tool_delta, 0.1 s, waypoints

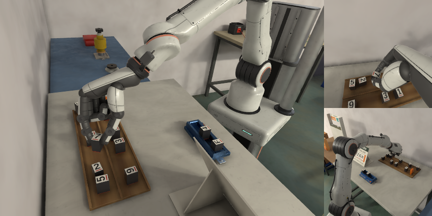R -139 374 421, -6 89 -45, -99 0 12, 4, tips 21 48 176, 22 85 178, 10 62 91, -14 59 80, -31 59 73. Base. Camera 1316, 4 54 84, 100 -7 0

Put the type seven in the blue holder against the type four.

R492486490506500486496t503524492i504476491m499502498r499501499l501500500 B500501500
